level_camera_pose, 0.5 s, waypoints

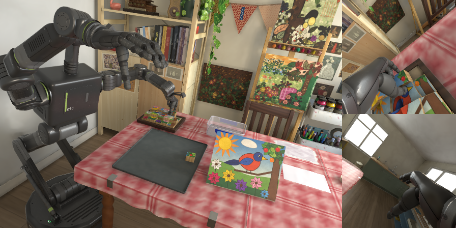R -46 151 546, 56 77 -31, 70 -63 -32, 96, tips 15 -12 123, 21 106 124, 4 106 125, -13 107 122, -28 104 102. L 90 646 1471, 0 100 -1, -40 -1 -92, 30, tips 15 -15 125, 14 -77 125, 7 -43 72, -10 -41 62, -22 -40 56. Base. Camera 702, 5 41 91, 99 -12 0
R489538386556577469570437468096t500500500i500500500m500500500r500500500l500500500 L523662618500600499460499408030t500500500i500500500m500500500r500500500l500500500 B500500500

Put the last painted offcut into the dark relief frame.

L523654614500600500452500412030i501500500m500500503r500500503l500500502
